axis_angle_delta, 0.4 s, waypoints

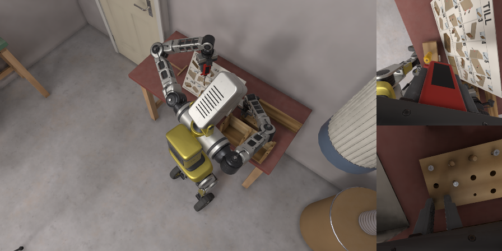R 472 38 46, 0 0 -100, 23 -97 0, 18. L 326 307 400, -2 2 -100, 96 -29 -2, 42. Base. Camera -313 -388 1580, 25 35 -90, 79 -61 -2

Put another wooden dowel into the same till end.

right position: -0.1 -0.1 3.5; rotation: 0.58 -0.74 -0.35 0.1
left position: 0.0 0.0 0.1; gripper: 3.2
base: 0.0 0.0 0.0
